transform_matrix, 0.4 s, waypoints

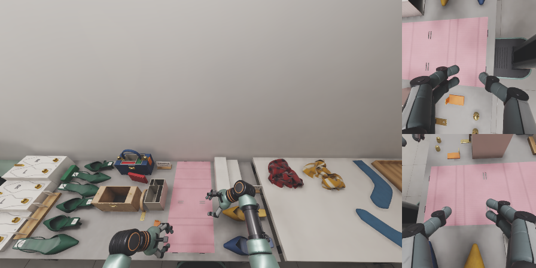R 397 -45 160, 0 62 -79, 100 0 0, 60, tips 0 -39 146, 12 38 147, -12 37 147. L 255 150 159, 19 -40 -90, -98 0 -20, 33, tips 0 26 145, 12 -25 146, -12 -25 146. Base. Head 0 43. Camera 135 1 924, 73 0 -68, 0 -100 0
right matrix: -0.002 1.000 0.002 0.397 0.788 0.000 0.616 -0.045 0.616 0.003 -0.788 0.160; gripper: 0.060; thumb: 0.000 -0.039 0.146; index: 0.012 0.038 0.147; middle: -0.012 0.037 0.147
left matrix: -0.077 -0.980 0.185 0.255 -0.915 -0.005 -0.404 0.150 0.397 -0.201 -0.896 0.159; gripper: 0.033; thumb: 0.000 0.026 0.145; index: 0.012 -0.025 0.146; middle: -0.012 -0.025 0.146
base: 0.000 0.000 0.000
head: 0.002 0.752

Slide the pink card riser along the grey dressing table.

right matrix: -0.019 1.000 0.022 0.396 0.772 0.000 0.636 -0.041 0.636 0.029 -0.771 0.133; thumb: 0.000 -0.040 0.146; middle: -0.012 0.038 0.147
left matrix: -0.092 -0.971 0.220 0.248 -0.916 -0.004 -0.401 0.148 0.390 -0.238 -0.889 0.150
head: -0.001 0.753
